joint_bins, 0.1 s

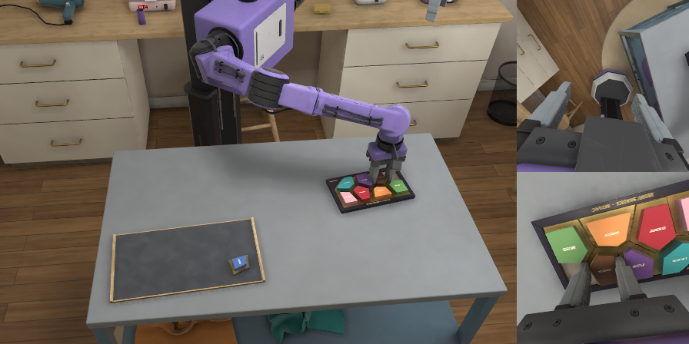R joints 107 28 55 69 90 86 54, 599 -207 25, 0 0 -100, -73 -69 0, 38. L joints 149 1 10 56 33 -116 46, 552 211 340, 0 0 -100, 1 -100 0, 94. Torso joints 685. Base. Camera 821 -1256 1078, -36 60 -71, 86 51 0

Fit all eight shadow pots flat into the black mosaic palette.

129 128 128 128 128 129 127 133 128 128 128 128 128 128 128 255 128 128 128 128
